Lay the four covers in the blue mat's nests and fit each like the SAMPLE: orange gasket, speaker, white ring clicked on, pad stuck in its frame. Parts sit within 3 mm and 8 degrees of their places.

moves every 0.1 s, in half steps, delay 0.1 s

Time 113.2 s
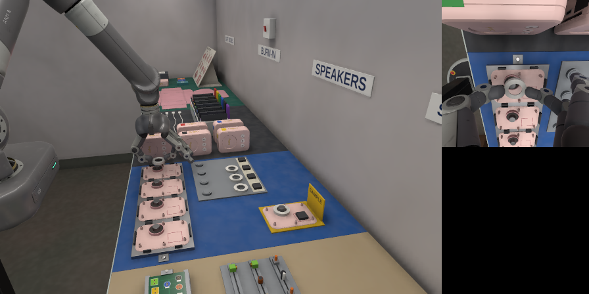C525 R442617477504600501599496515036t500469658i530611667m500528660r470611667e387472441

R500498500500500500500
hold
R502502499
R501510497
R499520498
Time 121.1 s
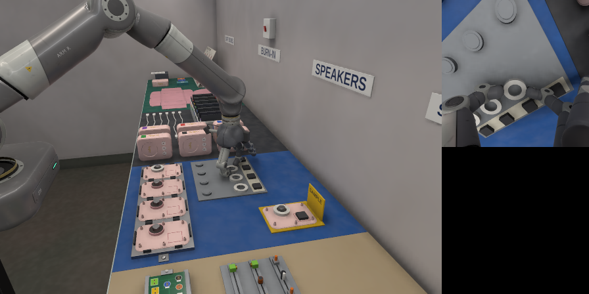C525 R507626477501600502547497588039t500467658i530625657m500529660r470624657e435499439

Rt500502499i500496504r500494505
R500494500t500503499i500494505r500494505
R500486500i500494505r500495504
R497476499m500497499r500495504
R492466498500502500500i500495504r500494504
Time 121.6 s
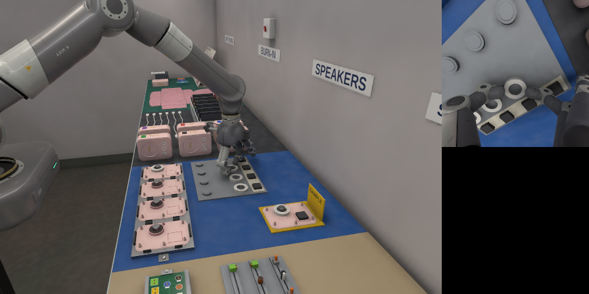C525 R507624477501600502547497588036t500469657i530619662m500528660r470618662e434498439

R473456487500508500500t500502500r500495504
R448454475500516500500r500495504
R426464467500522500500i500498501m500497499
R414478462498524501500
R410488459498526501500
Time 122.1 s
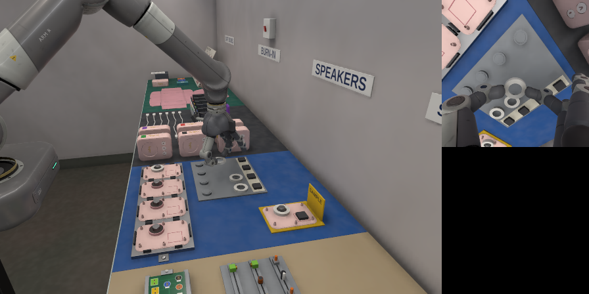C525 R494613471502600503559496581036t500469658i530614666m500528660r470611667e424485435

R410494459500526500500t500502499i500497502
R409496457498526501500
R409498460499526503500
R411502461499526503500e444466484
R410504459498526501500
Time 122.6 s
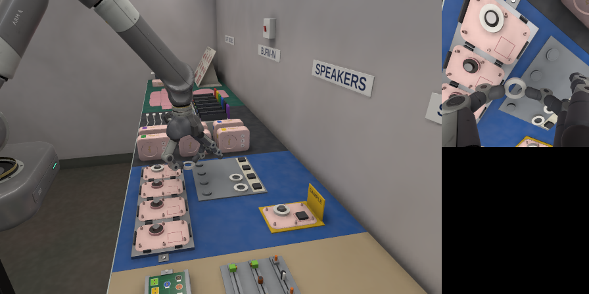C525 R469612460503600503577496563036t500469658i530611668m500528660r470611668e408471429

R410506459498526501500
R417512463500526500500
R439524471500518500500
R464530483498510501500
R486522494
